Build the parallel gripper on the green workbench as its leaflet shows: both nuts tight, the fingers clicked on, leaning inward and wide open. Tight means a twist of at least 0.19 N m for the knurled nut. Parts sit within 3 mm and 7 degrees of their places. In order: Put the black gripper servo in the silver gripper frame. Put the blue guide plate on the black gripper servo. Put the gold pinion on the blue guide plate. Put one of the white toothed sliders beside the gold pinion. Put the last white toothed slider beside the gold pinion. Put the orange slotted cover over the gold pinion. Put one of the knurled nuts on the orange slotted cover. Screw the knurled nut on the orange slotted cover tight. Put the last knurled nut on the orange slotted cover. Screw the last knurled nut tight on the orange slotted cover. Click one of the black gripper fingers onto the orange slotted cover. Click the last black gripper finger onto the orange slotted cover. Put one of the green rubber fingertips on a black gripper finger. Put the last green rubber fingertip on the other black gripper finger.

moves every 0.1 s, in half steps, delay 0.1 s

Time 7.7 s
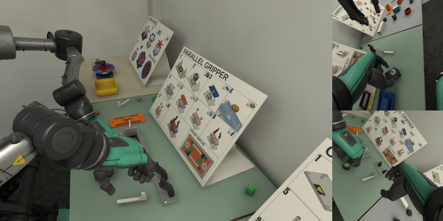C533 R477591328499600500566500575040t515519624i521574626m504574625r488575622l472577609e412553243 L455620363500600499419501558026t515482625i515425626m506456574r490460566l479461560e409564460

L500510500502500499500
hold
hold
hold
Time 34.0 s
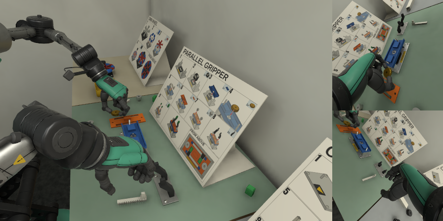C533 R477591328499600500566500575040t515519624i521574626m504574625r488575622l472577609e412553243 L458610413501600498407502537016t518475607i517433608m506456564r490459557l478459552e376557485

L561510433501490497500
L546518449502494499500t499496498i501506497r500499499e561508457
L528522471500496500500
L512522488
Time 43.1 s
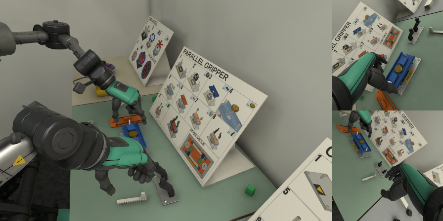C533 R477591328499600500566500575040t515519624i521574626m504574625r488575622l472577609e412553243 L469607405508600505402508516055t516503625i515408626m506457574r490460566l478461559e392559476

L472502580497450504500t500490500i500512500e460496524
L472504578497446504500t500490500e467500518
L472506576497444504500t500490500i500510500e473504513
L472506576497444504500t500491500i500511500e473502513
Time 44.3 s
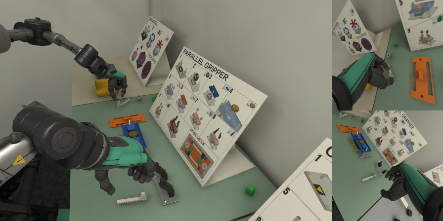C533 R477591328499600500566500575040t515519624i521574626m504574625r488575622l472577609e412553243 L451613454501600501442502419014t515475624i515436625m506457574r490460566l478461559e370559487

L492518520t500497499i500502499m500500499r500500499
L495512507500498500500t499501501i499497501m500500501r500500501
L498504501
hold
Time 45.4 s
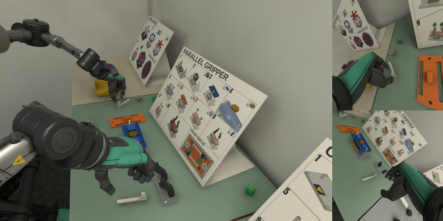C533 R477591328499600500566500575040t515519624i521574626m504574625r488575622l472577609e412553243 L449617458500600501446501416013t515473625i515434626m506457575r490460566l479461559e367560487

L498518501e500498500
L498512501
hold
L500502500
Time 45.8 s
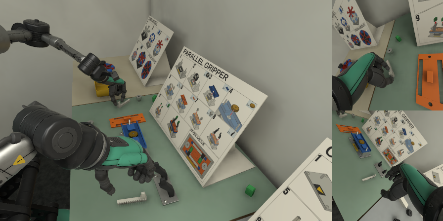C533 R477591328499600500566500575040t515519624i521574626m504574625r488575622l472577609e412553243 L450622458501600500446500416013t515473625i515434626m506457575r490460566l479461559e367561487

L500500500
hold
Lt500495500i500503500
Lt500493500i500505500
Lt500493500i500505500
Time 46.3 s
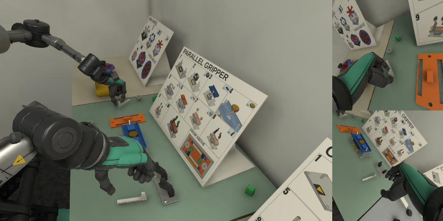C533 R477591328499600500566500575040t515519624i521574626m504574625r488575622l472577609e412553243 L450622458501600500446500416010t515470625i515435626m506457575r490460566l479461559e367561487

Lt500494500i500506500
Lt500494500i500506500
Lt500494500i501506500
Lt500498499i500503499
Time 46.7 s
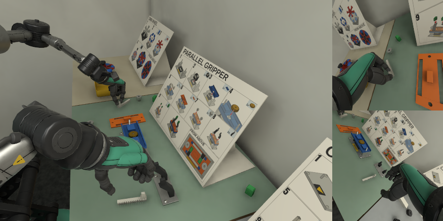C533 R477591328499600500566500575040t515519624i521574626m504574625r488575622l472577609e412553243 L450622458501600500446500416000t515464625i516441626m506457575r490460566l479461559e367561487

Lt501493497i501507497m500500499r500500499l500500499
Lt501488495i502512495m500500497r500500497l500500497
Lt502486495i502513495
L500496500500502500500m500500497r500500497
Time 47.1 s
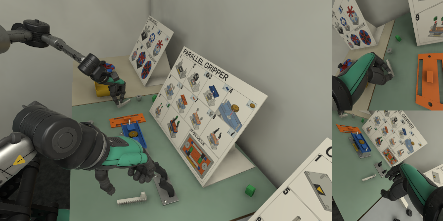C533 R477591328499600500566500575040t515519624i521574626m504574625r488575622l472577609e412553243 L450622458501600500446500416000t515463624i516443625m506456573r490460564l479460558e367561487

L501484497500504500500m500500497r500500497l501499498
L502470495500510500500m500500497l501499498
L506460481500526500500m500500497r500500497l501499498
L510454466500542500500m500500497r500500497l500500498
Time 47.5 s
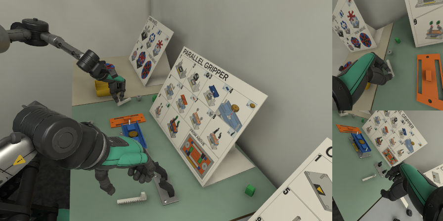C533 R477591328499600500566500575040t515519624i521574626m504574625r488575622l472577609e412553243 L450618457501600500440500420000t515463624i516443625m506456569r490460561l479460555e366560488

L511458454500552500500
L514466451500558500500m500500497r500499497l500500498
L515474448500562500500
L516476450500564500500m500500497l500499498
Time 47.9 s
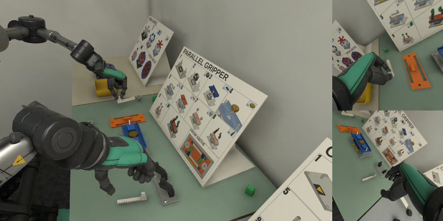C533 R477591328499600500566500575040t515519624i521574626m504574625r488575622l472577609e412553243 L453610447500600500414501450000t515463624i516443625m507456566r490459558l479459553e364557488

L516478450497564499500e495486503
L514482451497566499500m500499498r499499499
L513484454497566499500
L515486453498566501500
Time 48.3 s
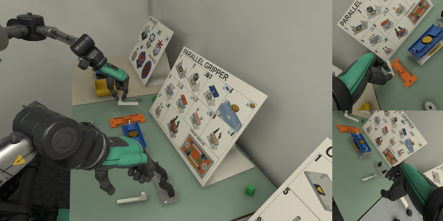C533 R477591328499600500566500575040t515519624i521574626m504574625r488575622l472577609e412553243 L456605436500600500400500497000t515462624i516443625m507455563r490459556l478459551e363555489

L515486453498564501500r500498499
L514488451497564499500
L516490450497564499500
L515490448500566500500e547498486
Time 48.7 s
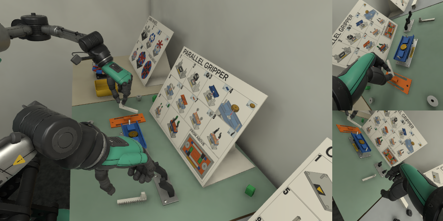C533 R477591328499600500566500575040t515519624i521574626m504574625r488575622l472577609e412553243 L459603426500600500410500544000t515462624i516443625m507455563r490457556l478459551e368555488

L516492446500564500500
L515494444497562499500
L514498442498560501500
L514500442500554500500
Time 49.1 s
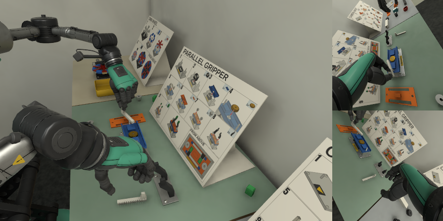C533 R477591328499600500566500575040t515519624i521574626m504574625r488575622l472577609e412553243 L462601414500600499441500581000t515462624i516443625m507455563r490457556l478459551e380556484

L513506449499542498500
L510512457499532498500
L507518472500518500500
L503520488500506500500
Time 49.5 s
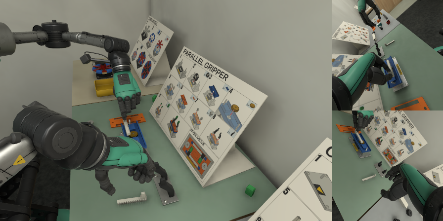C533 R477591328499600500566500575040t515519624i521574626m504574625r488575622l472577609e412553243 L465603403500600499467501595000t515462624i516443625m507455563r490457556l478459551e392559477

hold
L498504501
L498500501500500500500e501492502
L500500500
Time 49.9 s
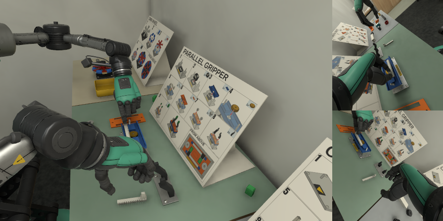C533 R477591328499600500566500575040t515519624i521574626m504574625r488575622l472577609e412553243 L465605403500600499468501595000t515462624i516443625m507455563r490457556l478459551e393560476

hold
hold
hold
L497504499499498498500
L497508499498496496500
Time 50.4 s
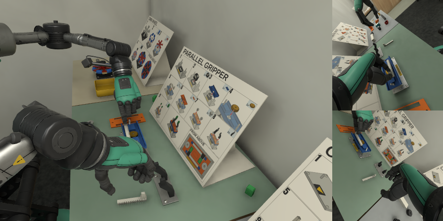C533 R477591328499600500566500575040t515519624i521574626m504574625r488575622l472577609e412553243 L465605403500600499468501595000t515462624i516443625m507455563r490457556l478459551e393559476

L497508499496496495500
L497508499496496495500
hold
hold
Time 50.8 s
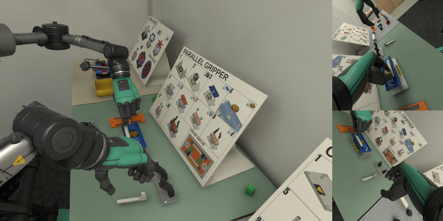C533 R477591328499600500566500575040t515519624i521574626m504574625r488575622l472577609e412553243 L465607402502600497466503594000t515462624i516443625m507455563r490457556l478459551e391561477

hold
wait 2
L498502501
L497506499501498497500
L497508499
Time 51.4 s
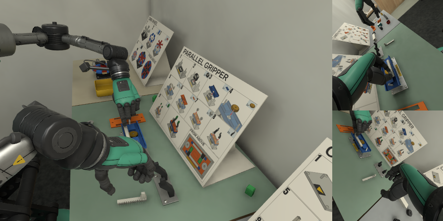C533 R477591328499600500566500575040t515519624i521574626m504574625r488575622l472577609e412553243 L465608402503600497465504594000t515462624i516443625m507455563r490457556l478459551e391561477

hold
L502502499
hold
hold
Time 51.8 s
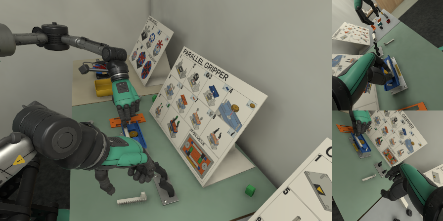C533 R477591328499600500566500575040t515519624i521574626m504574625r488575622l472577609e412553243 L465609402504600497465504593000t515462624i516443625m507455563r490457556l478459551e390561477

hold
L498500501
L499500503
hold
L500500500
L499502498
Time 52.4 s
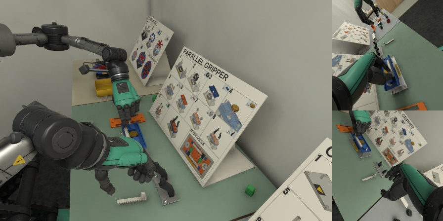C533 R477591328499600500566500575040t515519624i521574626m504574625r488575622l472577609e412553243 L465609402504600497465504593000t515462624i516443625m507455563r490457556l478459551e390561477

hold
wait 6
L500500500
L500504500
L500506500
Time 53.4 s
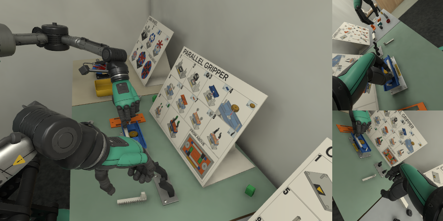C533 R477591328499600500566500575040t515519624i521574626m504574625r488575622l472577609e412553243 L465609402504600497465504593000t515462624i516443625m507455563r490457556l478459551e390561477

L500506500499500503500
L500504500
hold
hold
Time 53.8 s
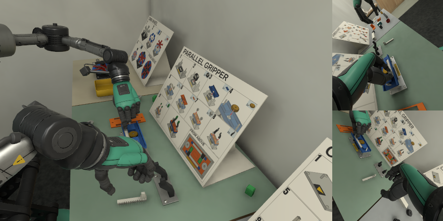C533 R477591328499600500566500575040t515519624i521574626m504574625r488575622l472577609e412553243 L465610402503600497465504593000t515462624i516443625m507455563r490457556l478459551e391562477

hold
Rt500499500i500502500
Rt500493501i499510501m500490495r500494498l500498500
Rt500482502i497521501m501478480r501480487l503484497
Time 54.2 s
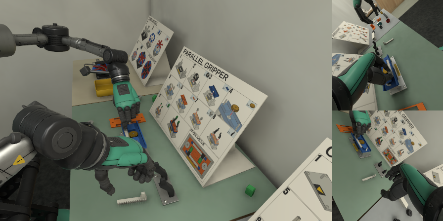C533 R477591328499600500566500575041t515519624i521575626m504574625r488575622l472577609e412553243 L465610402503600497465504593000t515462624i516443625m507455563r490457556l478459551e391562477

Rt500474499i495523499m502472461r502466464l506466481
Rt500477498i495520497m502481457r502473455l506466463
Rt500486497m501493473r502487464l505481458
Rr501498483l501497474
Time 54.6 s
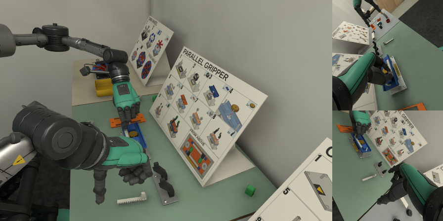C533 R477591328499600500566500575067t515491624i516603625m506544581r490539579l479540581e412553243 L465610402503600497465504593000t515462624i516443625m507455563r490457556l478459551e391562477

Rm500500497l500500490
Rt500499500m500500498r500501496l500500495
R502502504499494498500t500509501i500495501r500501496 Lt501493498i501506498
R504504507498484496500t500515502i500489502 Lt500501500i500501500
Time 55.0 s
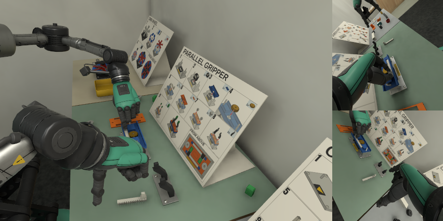C533 R477591328500600500566500575071t515488623i515605624m506544575r490539568l479539561e412553243 L465610402503600497465504593000t515462624i516443625m507455563r490457556l478459551e391562477

R504510513496468495500t500515501i500488501 Li500499500
R506520517494450492500t500512500i500487500 Lt500502500i500499500
R507524519494436487500t500510500i500489500 Lt500502500i500498500
R506524517496430487500t500512500i500488500 Lt500502500i499497500
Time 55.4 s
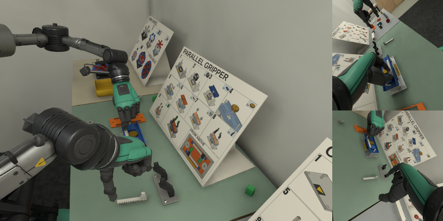C533 R479595331505600497541501591045t515506625i515589625m506544575r490540566l479539560e416550244 L465611402503600497465504593002t515465624i516441626m507455563r490457556l478459551e391562477

R505522515497426486500t500512500i500488500 Lt500505500i499495500m500502503r500502504l500500502
R504522513501426484500t500510500i500488500 L500496500i499497500m500502505l500501503
R505522511503426483500t500509500i500488500 L500486500m500501507r500502507l501502506
R504522509504426485500t500508500i500489500 L500470500r500500504
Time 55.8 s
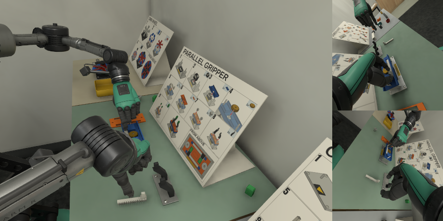C533 R480600335517598502487500599024t515520625i515574626m506543574r490540566l479539560e422543248 L465610402503600497465504593008t514469624i515437626m507457567r490459559l478459553e391562477

R504520509506424486500t500508500i500494500 L492454515500492500500r500500504l500500503
R505520511509424487500t500504500i500496500 L477442540501478502500m500500502l500500502
R505520511509424487500t500503499i500495499 L464446562501466502500m500500502r500500502l500500502
R507522510510426488500t501510497i502488497m500500497r500501498l500501498 L455460576501458502500m500500502e412468543
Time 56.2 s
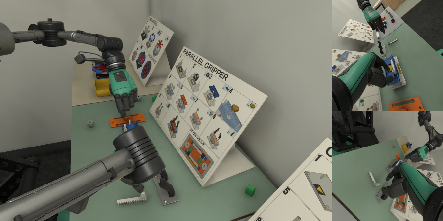C533 R482604337522596519436499577012t515528625i515566626m506543574r490540566l479539560e431539255 L462600408503600498454503589008t514470624i515437626m507457571r490459564l478460558e386558480

R509522509513426491500t500501500i499500500m500500499r500501500l500501500 L453472581501450502500m499500502r500501501
R510522511514426493500i499504501m500500501 L453476581501448502500m499500502r500501501
R510526511514428493500r500500501l500500501 L455482580502448504500
R511526513513430496500m500500501 L455484580502446504500m500499501
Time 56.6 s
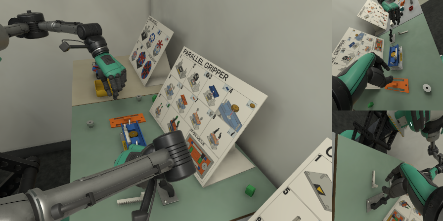C533 R483609340512591539405499531008t515530624i515563625m506544574r490541566l479540560e442538266 L451594425503600499425503566008t514470624i515437626m506457574r490460566l478460559e365553488

R511526513513438498500 L455486580499448503500
R511524513511448499500e537502567 L453488581499452503500
R509522509506464499500e528494558 L455492576502460504500
R506522508504482498500e517494539 L461494566501470502500
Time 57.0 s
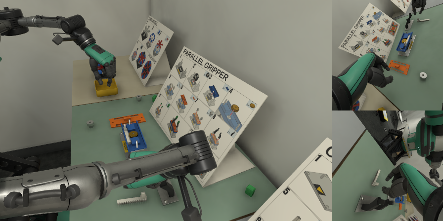C533 R485614343493587549401499488010t515529625i515564625m506544575r490540566l478540560e451540280 L441591443502600499406502533009t514470624i515437626m506456574r490460566l478460559e344550489

R502520504502494499500e507496519 L469496551501480502500
Re504498507 L480496536501488502500
L488498521
L495498509
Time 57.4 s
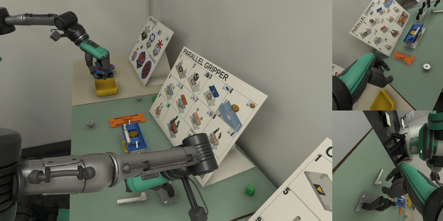C533 R485617344491587549402500483010t515529625i515564625m506544575r490540566l478540560e453539285 L435591453501600499402501520009t514470624i515437626m506456574r490460566l478460559e332549487

hold
hold
hold
R501506497
R500514496499500503500
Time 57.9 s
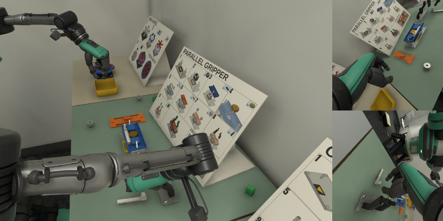C533 R485617344491587549401500483010t515529625i515564625m506544575r490540566l478540560e453539285 L435591454501600500402501520009t514470624i515437626m506456574r490460566l478460559e331549487

R498520496e503500512
R496520497e504494513
R497512499
hold
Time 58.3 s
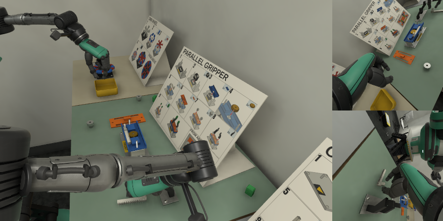C533 R485621343490587549401499483010t515529625i515564625m506544575r490540566l478540560e454539287 L435591454501600500402501520009t514470624i515437626m506456574r490460566l478460559e331549487

hold
hold
R499500498501500497500
R497502499
hold
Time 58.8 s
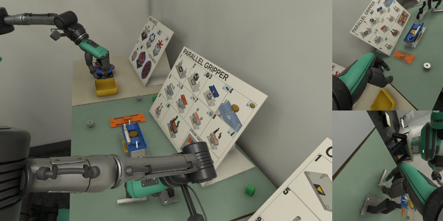C533 R485622343491587549401499483010t515529625i515564625m506544575r490540566l478540560e454539287 L435591453501600500402501520009t514470624i515437626m506456574r490460566l478460559e331549487

R500500500
hold
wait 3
R500502500496502500500
R501502502490504498500
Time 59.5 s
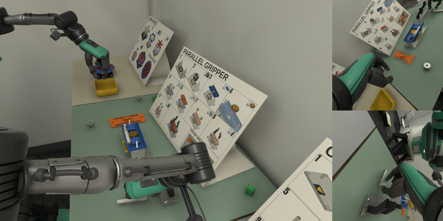C533 R485622343491587549401500483010t515529625i515564625m506544575r490540566l478540560e454539286 L435591453501600500402501520009t514470624i515437626m506456574r490460566l478460559e331549487

R502502504490504498500
R502502504490504498500e501504502
hold
hold
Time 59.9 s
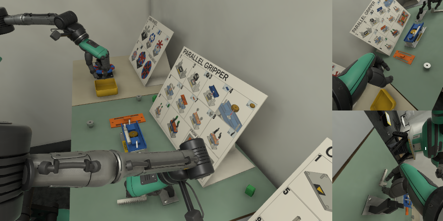C533 R485623343494590543401500486010t515529625i515564625m506544575r490540566l478540560e454539288 L435591454501600500402501520009t514470624i515437626m506456574r490460566l478460559e331549487

hold
hold
Rt500504500i500497500
Rt500506500i501495500
Rt500506500i501494500
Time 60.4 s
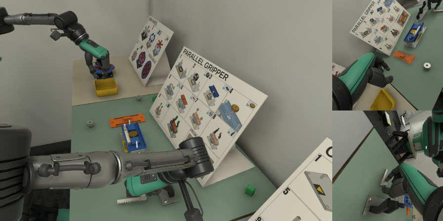C533 R485623343494590542401500486007t515531625i515563626m506544575r490540566l478540560e454539287 L435591454501600500402501520009t514470624i515437626m506456574r490460566l478460559e331549487

Rt500505500i501494500
Rt500505500i500495500
Rt500501499i500498499
Rt501506498i501494498m500500499r500500499l500500499
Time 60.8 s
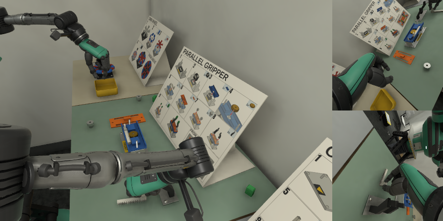C533 R485623343494590543401500486000t515536625i516558626m506544575r490540566l478540560e454539287 L435591453501600500402501520009t514470624i515437626m506456574r490460566l478460559e331549487

Rt501510496i502490496m500500497r500500497l500500497
R500498500t501513495i502487495l501500497
R498484501500504500500m500500497r500500497
R497466504500510500500m500500497r500500497l501501498
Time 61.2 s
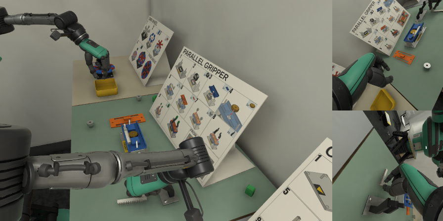C533 R485623343494590542401500486000t515536624i516556625m506544572r490540563l479540557e454539287 L435591454501600500402501520009t514470624i515437626m506456574r490460566l478460559e331549487

R495450518500524500500m500500497l500500498e484486468
R493440532500538500500m500500497r500500497l500500498e481486460
R491444545500548500500m500500497l500500498
R490454556500556500500m500500497r499500497l500501498
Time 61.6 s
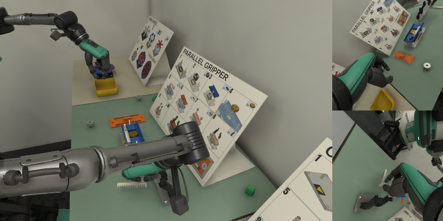C533 R485612348504591542400500508000t515537624i516556625m506544568r491540560l479540554e451536281 L435591453500600500402501520009t514470624i515437626m506456574r490460566l478460559e331549487

R489464563503560501500
R489470563503562501500m500500497r500501498l500501498
R489476563502562499500
R490482565502562499500
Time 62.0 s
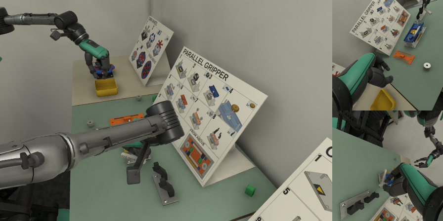C533 R483605360519591538411500546000t515537624i516556625m506544566r490541558l478541552e447531276 L435591454501600500402501520009t514470624i515437626m506456574r490460566l478460559e331549487

R490486570502560499500m500501498r500501499l500501499
R489490572500560500500e502466526
R489494572499556498500e504458540
R489500572501550497500r499501499e504440567
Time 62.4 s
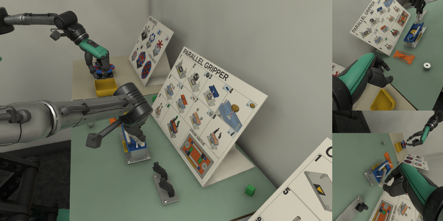C533 R481601377535591523445500584000t515537624i516556625m506545563r490542556l478542551e446524278 L435591453501600500402501520009t514470624i515437626m506456574r490460566l478460559e331549487

R490508561504540498500e502440577
R492514548502528499500e504464563
R496518533501518497500e509492540
R495522518e511512519
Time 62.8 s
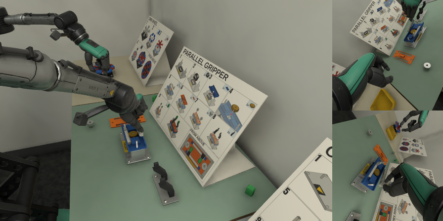C533 R480603389540591513469500595000t515537624i516556625m506545563r490543556l478542551e447514292 L435591454501600500402501520009t514470624i515437626m506456574r490460566l478460559e331549487

R496516506e509514505
R500508500500502500500e504506505
Re501500502
hold
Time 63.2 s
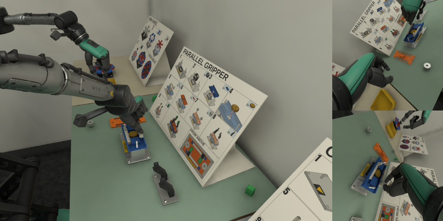C533 R479606390541590512472500596000t515537624i516556625m506545563r490543556l478542551e448516295 L435590453501600500402501520009t514470624i515437626m506456574r490460566l478460559e331549487

hold
R500500500
Rt502512497
hold
hold
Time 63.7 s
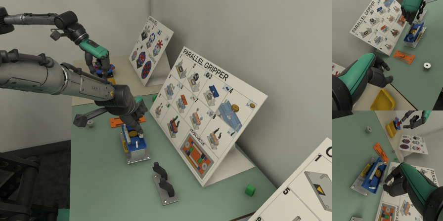C533 R479606390541590512472500596000t515537624i516556625m506545563r490543556l478542551e449516295 L435591453501600500402501520009t514470624i515437626m506456574r490460566l478460559e331549487

R500502500503500501500
R499506503508500503500
R499508503512498503500
R499508503512498503500e509536473
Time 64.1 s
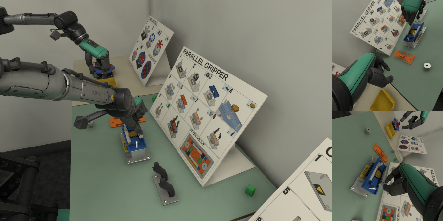C533 R479607391540590515472496596000t515536624i516556625m506545563r490543556l478542551e449517294 L435591454501600500402501520009t514470624i515437626m506456574r490460566l478460559e331549487

R500506500508500503500e506528481
hold
L498498501
hold
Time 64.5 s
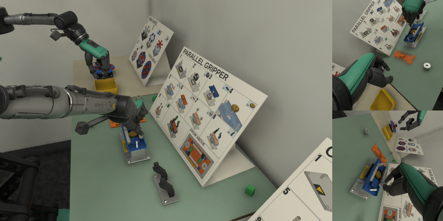C533 R479608391539590520472491595000t515536624i516556625m506545563r490543556l478542551e450523290 L435591453500600500402501520009t514470624i515437626m506456574r490460566l478460559e331549487

hold
R500500500
R499500503497502499500e499488512
R499500503494502496500e495474522
R500498500494502496500
